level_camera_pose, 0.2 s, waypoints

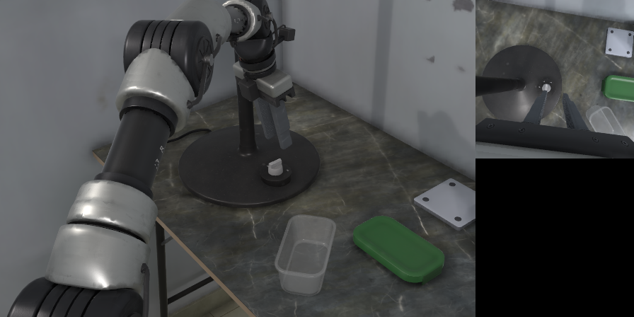R 41 693 1112, 18 98 12, 57 -1 -82, 40. Camera 838, -3 55 83, 100 6 0
R510673528518598512557499418040

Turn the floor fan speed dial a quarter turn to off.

R509680535520597514557500418040
